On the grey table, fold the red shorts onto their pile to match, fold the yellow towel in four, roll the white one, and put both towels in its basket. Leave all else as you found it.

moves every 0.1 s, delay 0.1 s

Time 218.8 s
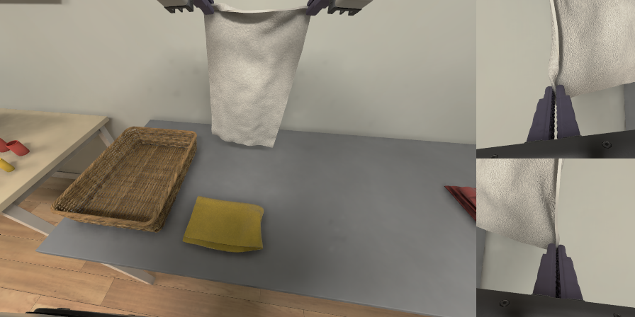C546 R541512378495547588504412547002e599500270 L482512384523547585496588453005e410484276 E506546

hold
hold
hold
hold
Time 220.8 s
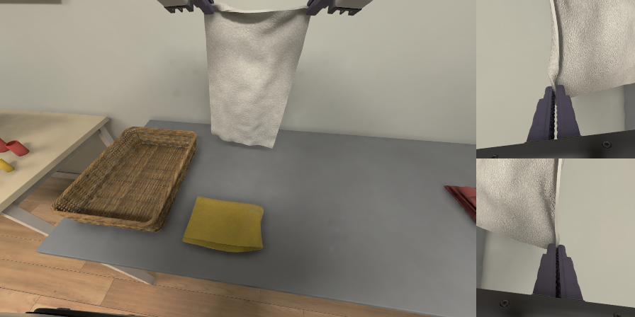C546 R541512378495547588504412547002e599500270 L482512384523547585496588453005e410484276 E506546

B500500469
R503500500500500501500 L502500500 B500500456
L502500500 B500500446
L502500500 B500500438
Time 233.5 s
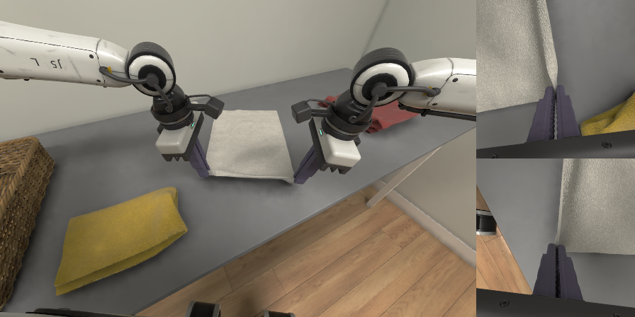C546 R538591315487599510510491599002e612522270 L477591321515599507490509401005e399508288 E506546

hold
hold
hold
R500501501497499500500 L500501500497499500500
R500502502494498500500 L500501500494498500500
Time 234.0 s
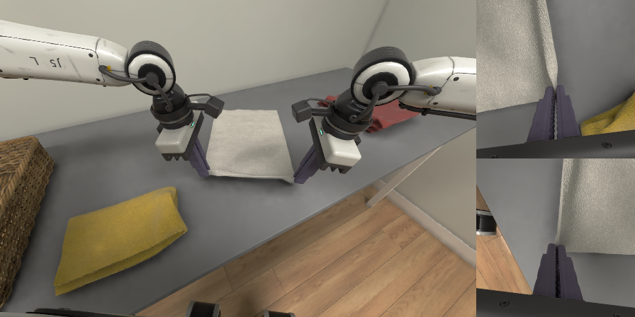C546 R538591315487599509510492599002e612522270 L477591321514599507490508401005e399508288 E506546

R500502504491497500500 L501502501491497500500
R500501505488496500500 L501502500488497501500
R500502507486496501500 L500503501486497501500
R500503508485497501500 L500503502485497501500
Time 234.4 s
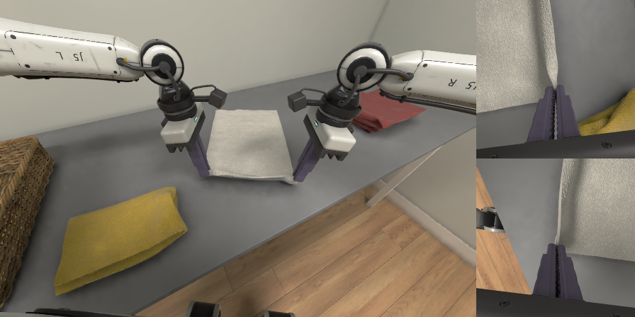C546 R538592317486599493505508600002e608523274 L477591321514599492494493400005e402510291 E506546

R500504508485498500500 L500503502485498501500
R500504508486499500500 L500504502486499501500
R501505508487500500500 L500505503487500500500
R501505508488500500500 L501505503487500500500
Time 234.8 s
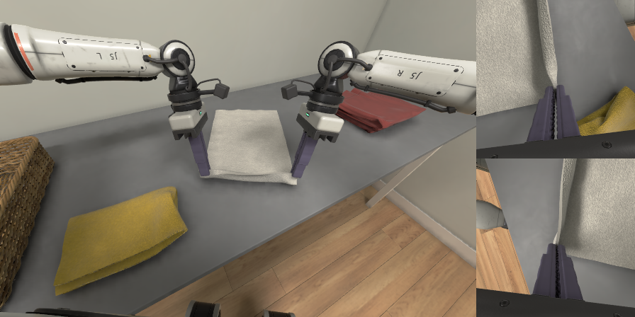C546 R538593321485594468502532595002e595528284 L477593322513594468497468405005e410517297 E506546

R500506508488500500500 L500506503488500501500
R500506508488500500500 L500506504488500501500
R501506507488500500500 L500506504488500500500
R500505506489500500500 L500505503489500500500
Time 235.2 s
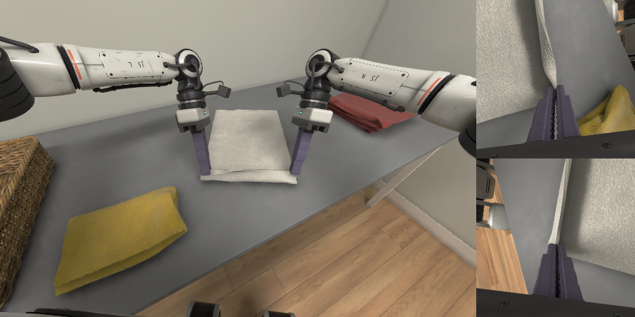C546 R538595324485587453502548588002e586532289 L477595323513587452497452412005e417522301 E506546

R500505506491500500500 L500505503491500501500
R500505503492500500500 L500504502493500501500
R500506499492500499500 L500503502495500500500
R500503501 L500503501496500500500
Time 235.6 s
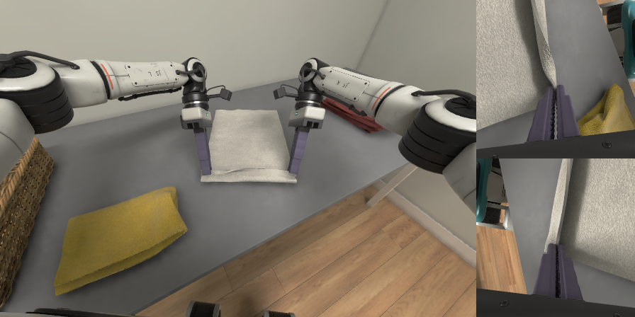C546 R538598325484579441502560580002e570538293 L477597325512580441498441419005e425529304 E506546

R500499504500500500500e481491501 Le505503501
R501498503
hold
hold
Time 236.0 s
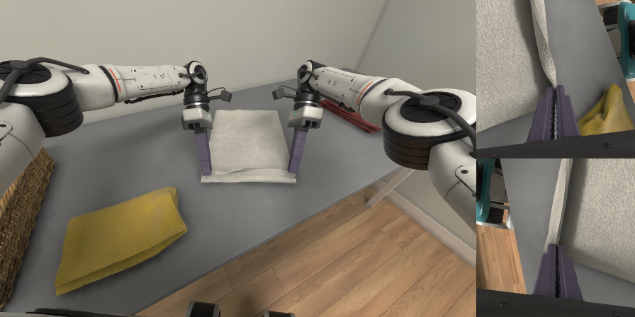C546 R538598327484578440502561579002e561536294 L477598325512578439497439421005e428531305 E506546

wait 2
R500500500500500500510 L500499501500500500506
R500499500501501500513 L500498503500500500510
R500499503503501499500 L500498507503500500500
R501499506506500499511 L500499510506500500514
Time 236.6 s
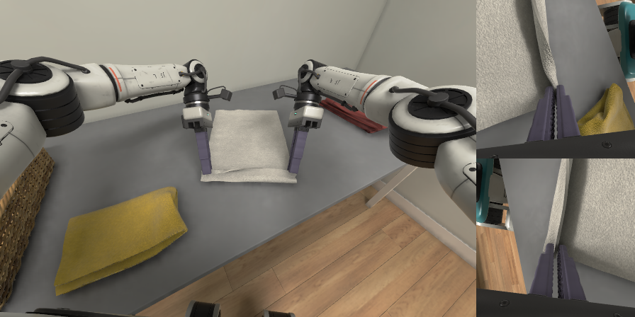C546 R538598327484579441502560580015e563535294 L477598326512579440498440420014e428531305 E506546

R501498508509500500500 L500498513509500500500
R501497509512500500506 L500497515512500500506
R500494508514500500500 L501494514514500500500
R499490507515500500507 L500490511515500499506e482477492
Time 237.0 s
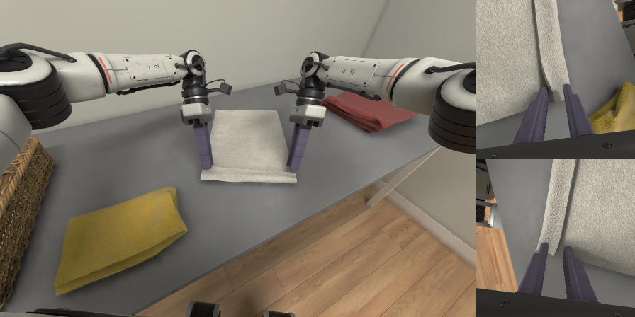C546 R538596331485589456503545589024e574524291 L477596332512589455498455411025e424525303 E506546

R500488506516501500500e526467485 L500488507515500499500
R499487503515501500506 L500487504515499500506
R498486501514500500500 L501487502514500499500
R498487499513500500505 L502487500513500499506
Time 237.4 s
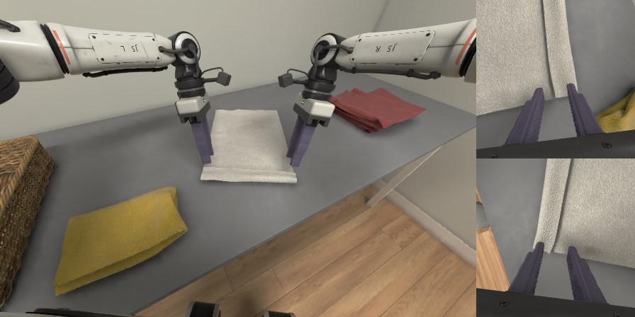C546 R538591332485596475503525597037e583513285 L477591335513596474498475403037e417517300 E506546

R497488497511500500500 L501488498511500500500
R496488496509500500504 L501488497510500500504
R496489496508500500500 L501490496508500499500
R497491496507500500503 L502491495506500499500
